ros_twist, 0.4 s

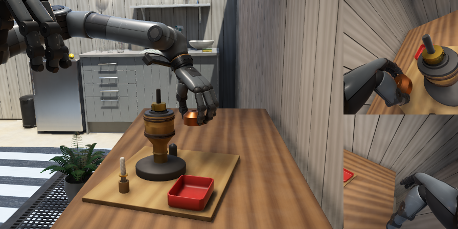R 505 10 352, 0 0 -100, 100 0 0, 96, tips 17 -13 122, 29 106 123, 6 107 125, -18 107 121. L 517 529 143, 0 0 -100, -93 37 -1, 50, tips 16 -14 123, 27 -80 124, 6 -81 124, -15 -74 121. Base. Camera 915 -341 398, -46 85 -25, 89 46 -2

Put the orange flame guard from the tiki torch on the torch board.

right_twist: {linear: {x: 0.000, y: 0.000, z: 0.000}, angular: {x: 0.00, y: 0.00, z: 0.00}}
right_gripper: {position: 0.096}
right_thumb: {thumb_x: 0.000, thumb_y: 0.000, thumb_z: 0.000}
right_index: {index_x: 0.000, index_y: 0.000, index_z: 0.000}
right_middle: {middle_x: 0.000, middle_y: 0.000, middle_z: 0.000}
right_ring: {ring_x: 0.000, ring_y: 0.000, ring_z: 0.000}
left_twist: {linear: {x: 0.026, y: 0.001, z: -0.164}, angular: {x: 0.00, y: 0.00, z: -0.28}}
left_gripper: {position: 0.036}
left_thumb: {thumb_x: 0.000, thumb_y: 0.000, thumb_z: 0.000}
left_index: {index_x: 0.000, index_y: 0.000, index_z: 0.000}
left_middle: {middle_x: 0.000, middle_y: 0.000, middle_z: 0.000}
left_ring: {ring_x: 0.000, ring_y: 0.000, ring_z: 0.000}
cmd_vel: {linear: {x: 0.000, y: 0.000}, angular: {z: 0.002}}
